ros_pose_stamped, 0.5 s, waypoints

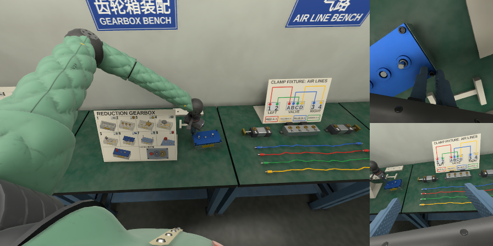R 420 -583 1372, 77 40 -50, 46 -89 1, 110. L 706 130 887, 0 0 -100, 33 94 0, 15. Base. Head 16 47. Camera 137 18 1599, 65 19 -74, 28 -96 0
right_pose: {position: {x: 0.4204, y: -0.5830, z: 1.3722}, orientation: {x: -0.840, y: -0.207, z: -0.487, w: 0.115}}
right_gripper: {position: 0.1100}
left_pose: {position: {x: 0.7063, y: 0.1296, z: 0.8871}, orientation: {x: -0.166, y: -0.986, z: -0.001, w: 0.001}}
left_gripper: {position: 0.0146}
base: {forward: 0.0000, left: 0.0000, turn_left: 0.000}
head: {pan: 0.279, tilt: 0.820}

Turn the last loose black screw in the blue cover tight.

right_pose: {position: {x: 0.4206, y: -0.5818, z: 1.3726}, orientation: {x: -0.840, y: -0.207, z: -0.488, w: 0.115}}
left_pose: {position: {x: 0.7069, y: 0.1309, z: 0.8863}, orientation: {x: 0.163, y: -0.987, z: 0.001, w: 0.000}}
head: {pan: 0.278, tilt: 0.820}
